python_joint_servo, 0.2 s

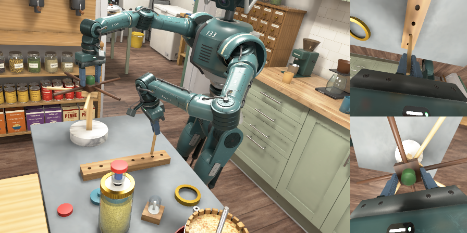R joints 98 -6 -107 41 -71 85 98, 582 14 1064, -1 0 -100, 81 58 -1, 59. L joints 61 55 -74 112 88 -95 -113, 344 221 955, -31 -6 -95, 19 -98 0, 11. Torso joints 484. Base. Camera 637 1122 1518, -33 -82 -46, -94 29 16
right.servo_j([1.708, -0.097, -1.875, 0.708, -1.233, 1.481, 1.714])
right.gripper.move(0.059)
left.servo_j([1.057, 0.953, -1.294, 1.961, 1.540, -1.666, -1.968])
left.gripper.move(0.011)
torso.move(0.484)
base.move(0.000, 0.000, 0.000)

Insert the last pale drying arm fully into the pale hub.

right.servo_j([1.712, -0.096, -1.874, 0.711, -1.233, 1.484, 1.717])
right.gripper.move(0.049)
left.servo_j([1.066, 0.965, -1.286, 2.056, 1.439, -1.621, -1.925])
left.gripper.move(0.000)
